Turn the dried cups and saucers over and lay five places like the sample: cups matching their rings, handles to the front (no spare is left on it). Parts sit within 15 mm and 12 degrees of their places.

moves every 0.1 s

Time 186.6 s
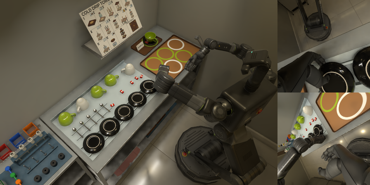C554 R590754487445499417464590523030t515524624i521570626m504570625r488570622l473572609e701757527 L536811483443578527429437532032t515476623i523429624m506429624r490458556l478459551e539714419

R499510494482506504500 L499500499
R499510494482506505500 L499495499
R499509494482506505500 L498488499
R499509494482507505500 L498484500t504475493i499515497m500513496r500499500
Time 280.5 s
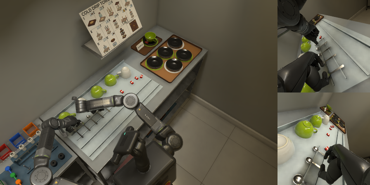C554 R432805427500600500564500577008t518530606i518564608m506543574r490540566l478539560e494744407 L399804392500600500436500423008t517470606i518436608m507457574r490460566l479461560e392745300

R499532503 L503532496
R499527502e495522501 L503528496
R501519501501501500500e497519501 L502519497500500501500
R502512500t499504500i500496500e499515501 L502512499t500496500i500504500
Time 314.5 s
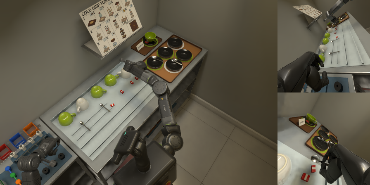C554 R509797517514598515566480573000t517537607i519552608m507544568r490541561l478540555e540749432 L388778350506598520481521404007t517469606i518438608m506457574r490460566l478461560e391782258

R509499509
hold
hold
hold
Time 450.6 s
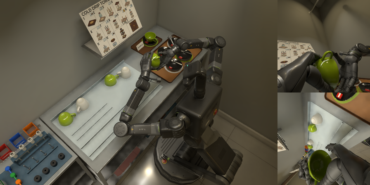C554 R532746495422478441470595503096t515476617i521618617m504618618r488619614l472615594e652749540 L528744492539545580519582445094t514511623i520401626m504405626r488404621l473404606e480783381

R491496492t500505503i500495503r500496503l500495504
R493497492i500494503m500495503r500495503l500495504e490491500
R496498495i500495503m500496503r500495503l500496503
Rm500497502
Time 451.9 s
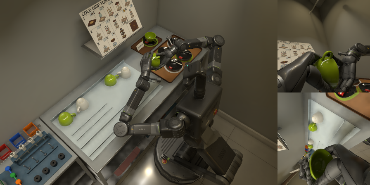C554 R530746493422478441470595503096t515482621i521611622m504600625r488600621l472602604e648746540 L528744492539545580519582445093t514511623i521401626m504405626r488404621l473404606e480783381

Rm500495500r500495500
Rt500513504i500491503m500498500r500499500l500497502
Rt500525506i500485505m500496501l500496502
Rt500536506i499480506m500492501
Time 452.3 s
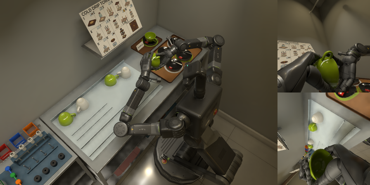C554 R530746493422478441470595503096t515484622i521609623m504599625r488597622l472599605e648746540 L528744492539545580519582445094t514511623i521400626m504405626r488404621l473404606e480783381

Rm500491500
Rt501533505
Rt502531505m500489500 L501500500t500486504i500508502m500505501
Ri499481505r500499500 Lt500498501i500501500m500501500
Lt500500499i500499500m500499500r500499500l500499500
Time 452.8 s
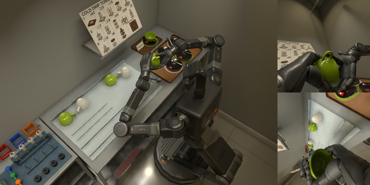C554 R530746493422478441470595503096t515488623i521608623m504600626r488598622l472598606e649746540 L528744492539545580519582445096t514515622i521400626m504404626r488404621l473404606e480783381

Rt501529504r500495501 Lt500499500i500499500m501499500r500498500l500498499
Lt500499500i500498500m501498500r500497500
Lt500501499i500497499m500497500r500497500l500497498
Lt500505496i500490496m500490499r500491500l499493496
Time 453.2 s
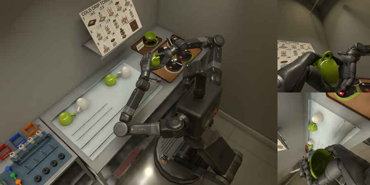C554 R530746493422478441470595503096t515489623i521608623m503601626r488597622l472598606e648746540 L528745492539545580519581445096t515515622i521398625m504402626r488402622l473403606e480783381

Rt500528504m501487500 Lt500507495i500488494m500487496r500487498l499489493
Lt500505497i500490495r500488497l499490494
Lt501500501
R503499501 L498498496t500502499i501491494m500493496r500493495l499490493
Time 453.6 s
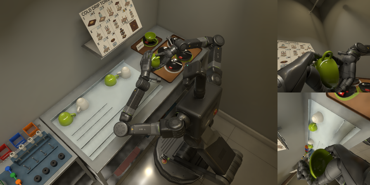C554 R529746492422478441470595503096t515489623i521608623m503601626r487597622l472598606e648746540 L528745492539545580519581445096t515521618i520390623m504389622r488388619l473396602e480783381

R509501505 L492496492i501494496r500494496l500491494
R514503509501500500500t499528504m502487500 L486495488i501494495m500495497
R516503513502500500500 L484497489499500502500i500496497l500496497
R515504516505498499500 L484501492497500503500t500497502i500502500m500503502r500504502l499501501
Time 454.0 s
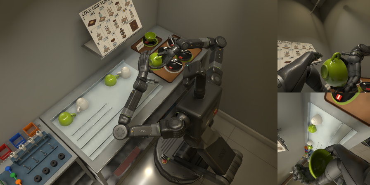C554 R534747496422479441471595505096t515489623i522608623m504601626r487597622l472598606e654750539 L523744488539546580518581445096t515522617i521385619m504383619r488382615l473387596e479779374

R513505520509496497500 L485506498494500505500t500497502i500505502m500501501
R512507524512494496500 L486512503491500508500t500501500i500503502r500501501l500501501
R511507527514493495500 L487517508489500510500t500498501i500501500m500501500r500501501l500501500
R511508529516492495500 L488521510487499512500t500492503i500505502m500503501
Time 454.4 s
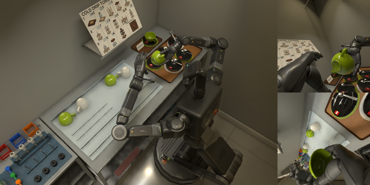C554 R539751507427493432475595518096t515489623i522608623m504601626r488597622l472598606e657752539 L517749489533559574510576435096t515521618i521388621m504385620r488385617l472389598e478769370

R510507528517492495500 L488522512487499513500t500498501i500500499m500502501
R510507528517492494500 L488522512487499513500t500496501i500502501
R509507528517492494500e494492500 L489523512486499512500t500503499i500497499m500500501l500500501
R509507528517492494500 L489523512486499513500e501484519
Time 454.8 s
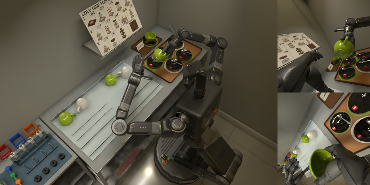C554 R544756519436517425479590538096t514489623i522608623m504601626r488597622l472598606e655751539 L511760494520577560499562421096t515516620i521390621m504387621r488386618l472389597e477763375

R510508527517492495500 L488523512487499513500i500498499
R510508527517492495500t500527504i497481505 L488523512487499513500
R510507527517492494500 L489523513487499512500
R509507527517492494500 L489522513487499512500l500499499
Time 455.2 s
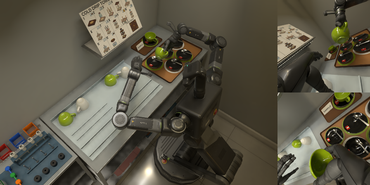C554 R548761531447540425479579557096t514488623i521608623m504600626r487597622l472598606e652749539 L505771500505590543490544411096t515519619i521388620m504387622r488386618l472390598e478758384

R509507526517492494500 L488524512486499513500
R509508526517492495500 L488524512486500513500
R509507526517492495500 L489524513487500513500
R510508526517492494500 L489523513487499512500l499497498e509490528
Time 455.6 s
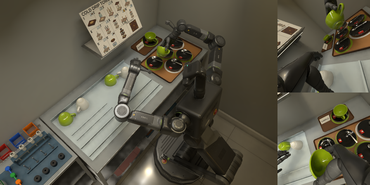C554 R552766544460562432477565573096t514488623i521608623m504600626r487596622l472598606e650748540 L499782505488596524484522404096t515519619i521388620m504387622r488386618l472391599e480754395

R510508526517492494500e496495500 L489524513487499513500e511490529
R510508526517492494500 L489522511488499512500
R509508525517492495500 L492516508491499509500l500500499
R509509525517492494500 L495509504495500505500l500501500
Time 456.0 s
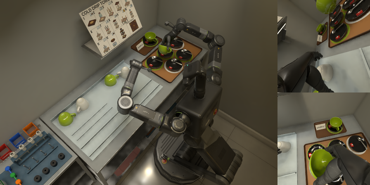C554 R556771556473579446472547583096t514488623i521608623m504600626r487596622l472598606e649746540 L494791509473596507484502401096t515519619i521388620m504387622r488386618l472389597e484751406

R509508525517492494500 L498503501498500503500
R509508524517492494500
R510509525518492495500 Ll500500501
R510509525517492495500
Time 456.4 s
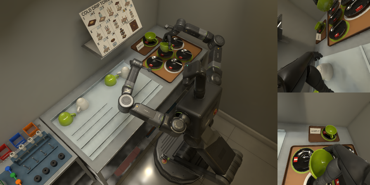C554 R560776568485593465464528589096t514488623i521607624m504600626r487596622l472598606e649747540 L494792510470595504484500401096t515519619i521388620m504387622r488386618l472389597e485751408

R510509525517492494500
R510509525517492494500
R510509525517492495500
R509508522516492495500t500527505i498483505m502488500
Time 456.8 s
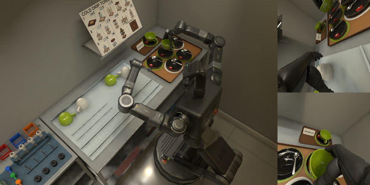C554 R565781580495599488455509589096t514487623i521607624m504600626r487596622l472598606e652750540 L494792510470595505484500401096t515519619i521388620m504387622r488386618l472390598e485751408

R507505516512494496500
R504502509507496498500
R502500503503499499500
hold
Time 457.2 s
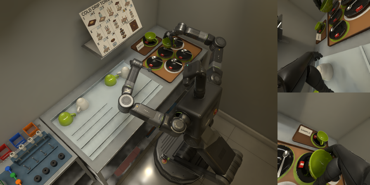C554 R567783586500600500450500586096t514485622i521606624m504598626r487595622l472598606e653751539 L494792510470595505484500401096t515519619i521388620m504387622r488386618l472390598e485751408

Ri497485504m502490500r500499500
R500497498
hold
hold
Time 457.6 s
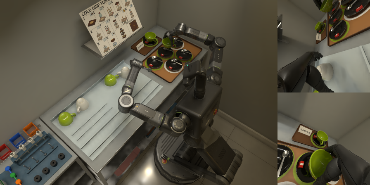C554 R567783586500600500450500587096t514485622i521606624m504599626r487595622l472598606e653751540 L494792510470595505484500401096t515519619i521388620m504387622r488386618l472390598e485751407

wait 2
R500497499
R500496499
Re499496499
R500497498
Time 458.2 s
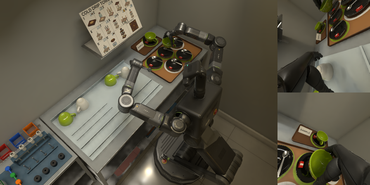C554 R567783586500600500450500587096t514485622i521606624m504599626r487595622l472598606e653750539 L494792510470595505484500401096t515519619i521388620m504387622r488386618l472390598e485751408

hold
R500499498 L499500499i500499500l500499499
R498508500 L491507506
R497520501499499501500 L480515516
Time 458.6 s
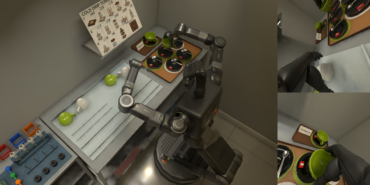C554 R566785586500600500450500587096t514485622i521606624m504599626r487595622l472598606e653750539 L491794512470595505484500401096t515519619i521387620m504387622r488386618l472391599e485752408

R496528502 L473521522l500498498
R496528503498500501500 L473522522
R497525502498500502500 L477522518501500500500
R498521501 L482521514t501499501i500503502m500502501r500501501l499503502
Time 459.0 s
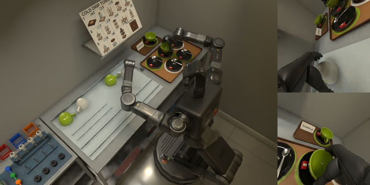C554 R565798588498600496449502586096t514485622i521607624m504599626r487595622l472598606e653754540 L480804521471596505484500401096t515519619i521387620m504387622r488386618l473392599e488759416

R499515500 L487522509t501496503i500507504m500505503r500505503l499507505e507512513
R499509499 L491521506i500507504m500505503
R499505498 L493517503t500495502i500508503m500505502r500506503l500504502
R500504498 L496513502500500500500t500493502i500506502m500506501r500505502l500503501
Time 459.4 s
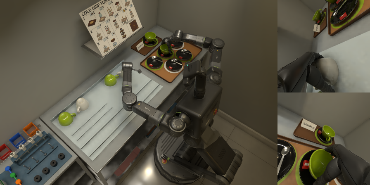C554 R564802588497600497449502586096t514485622i521607624m504599626r487595622l472598606e653756540 L476813523471596505484500401096t515514622i521395624m504393625r488392621l472399604e490764419

R501503499 L498506501m500506500r500505501l500499500
R501503499t500525505i498488503m502491499r501498500 Lt500497501i500504500r500505500l500497499
R500504499t500510503i499495502m501496500r500499500 Li500506500m500506500r500504500
Rt500499500i500500501m500501500r500501500 Lt499498501i500506500m500506500r500504500l501500500
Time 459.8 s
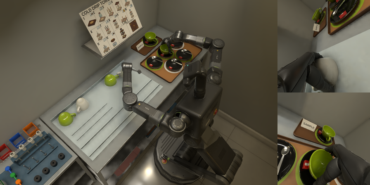C554 R564803588497600497449501586096t514484622i521607624m504599626r487595622l472598606e653756540 L476814524471596505484500401094t515510623i521401625m504400625r488398622l472398603e491765420

Ri500501499r500502500l500501499 Lt499492501i500500501m500506500r500505500l500504502
Rt500499499i500502499m500502500r500503500l500502498 Lt500497501m500506501l500504502
R501501499t500499499i500503498m500503500r500503500l500504498 Lt500497501i500503501m500502501r500505500l500504502
Rt500497498i500504498m500506500r500505500l500506497 Lt500487503i500510501m500505501r500506500l500506503
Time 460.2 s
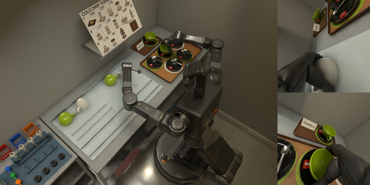C554 R564804588497600497449502586096t514482620i521610622m504602626r487599622l472601604e653756540 L476814524471596505484500401092t515509624i521401626m504403625r488404622l472402606e491765420

Rt500493495i500509494m500514494r500515496l500512493 Lt501473503i500515501m500507500
Rt501495497i500507496r500517494 Lt501466503i499517501m500510500
Ri500504497m500510494r500514494l500508494 Lt501470502i499519502m500511500
Rl500504497 Li499520502m500512500
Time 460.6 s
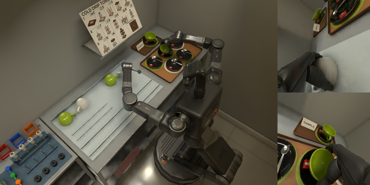C554 R564804588497600497449502586096t515476617i521617618m503615620r487616616l472612597e653756540 L476814524471596505484500401087t515504625i521401625m504402625r488408622l472407608e490765420

Rt500501500l500503498 Lt501473502
hold
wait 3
Rl500501499
R500492498
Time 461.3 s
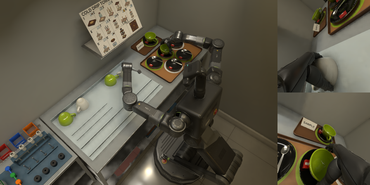C554 R564804588497600496449502586096t515477617i521617617m503617619r487617616l472613596e653756540 L476814524471596505484500401087t515504625i521401625m503402625r488408622l472407608e490765420

R500483498
R502472496
R504465493499499501500t500501501i500499501m501498501r500498501l500499500
R500463484498498504500t500502501i500499500m501499500e506491497 L503493497
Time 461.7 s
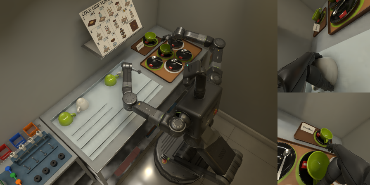C554 R565793586496600496449502586096t515477617i521616618m504616620r487617616l472611597e654754540 L476814524471596505484500401087t515504625i521401625m503402625r488408622l472407608e490765420

R494465474496497508500t500507503i500497502m500498501 L506486494t500473502i500521502m501512500
R487469464494496513500t500501500i500498501 L512478488
R483474458493495516500t500503502 L520477482
R480475456493495517500t500497499 L526475478
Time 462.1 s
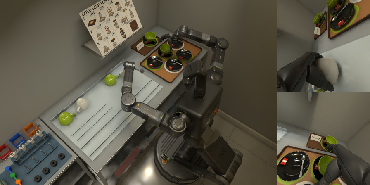C554 R559780571478597486443498582096t515481619i521614619m504614620r487616617l473609599e658753538 L483806519471596505484500401087t515504625i522401625m504403626r488408622l472407608e488761416

R480476456492495517500t500501500 L529475475500500499500
R480477456492494517500t500498499m500501500 L527475475500499497500e491484483
R479476456492494518500e506501497 L524477478500498495500e493485484
R479476456492494518500e506498497 L518479482500496491500
